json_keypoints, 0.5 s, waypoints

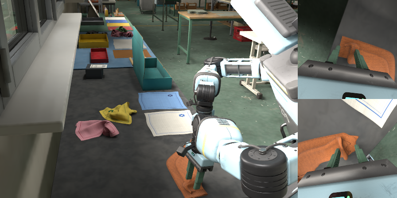R 401 -148 39, 1 0 -100, -56 -83 0, 45. L 456 168 51, 13 6 -99, 43 -90 0, 45. Base. Camera 553 1015 710, 6 -92 -40, -100 -7 2
{"right": {"points": [400.1, -147.4, 159.0, 419.3, -121.1, 39.0, 382.8, -174.8, 39.0]}, "left": {"points": [440.2, 160.5, 169.3, 469.5, 138.4, 50.5, 441.6, 196.9, 50.5]}, "base": [0.0, 0.0, 0.000]}

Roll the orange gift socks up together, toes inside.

{"right": {"points": [400.3, -150.1, 218.8, 420.7, -124.5, 98.8, 382.1, -176.7, 98.7]}, "left": {"points": [424.4, 131.4, 278.6, 450.5, 106.1, 159.8, 429.5, 167.4, 159.8]}, "base": [0.0, -0.1, 0.000]}
